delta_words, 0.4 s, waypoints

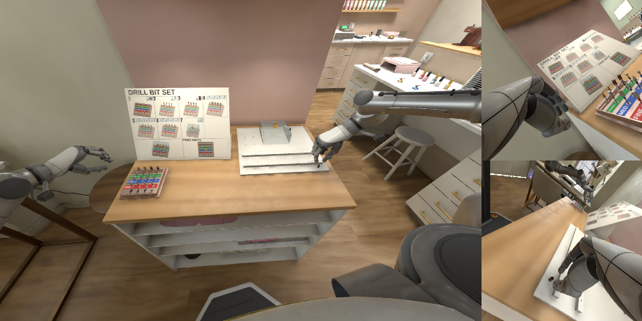R 334 470 473, 0 100 0, -100 0 -7, 7, tips 16 34 134, 17 67 135, 7 47 80, -11 43 71. L -518 443 423, 21 82 53, -30 57 -76, 15, tips 16 -35 134, 24 -66 136, 6 -66 135, -11 -67 131. Base. Head -14 45. Camera 519, 0 71 71, 100 0 0

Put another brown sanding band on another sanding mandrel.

R left 1 down 23 near 6 tipaway 0 open 1t500500499i500500500m500500499r500500500 L right 0 close 1t500501501i500500500m500500501r500499500 B500500500 E501500
